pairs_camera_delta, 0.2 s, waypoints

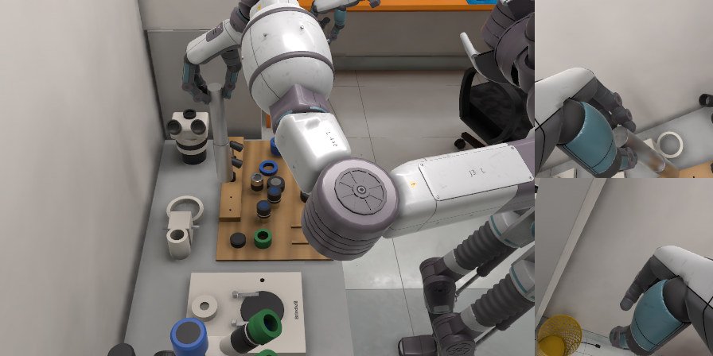R 164 -436 1636, -18 68 71, -97 -24 -1, 15, tips 22 33 154, 23 83 155, 9 55 93. L -110 -180 1105, 2 70 72, 99 -11 9, 22, tips 21 -34 153, 35 -75 155, 9 -76 154. Base. Camera 1893, 0 -71 -70

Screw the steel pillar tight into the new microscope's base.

R: position x=+1 y=+0 z=+0 rotation rx=+0.0 ry=+0.1 rz=+0.0 grip=+1 thumb thumb_x=+0 thumb_y=+0 thumb_z=+0 index index_x=+0 index_y=+0 index_z=+0 middle middle_x=+0 middle_y=+0 middle_z=+0 | L: position x=-12 y=+49 z=-39 rotation rx=-0.5 ry=-5.0 rz=-4.9 grip=-15 thumb thumb_x=+5 thumb_y=-29 thumb_z=-10 index index_x=-4 index_y=+18 index_z=-7 middle middle_x=-1 middle_y=+12 middle_z=-6 | base forward=+0 left=+0 turn_left=+0.0
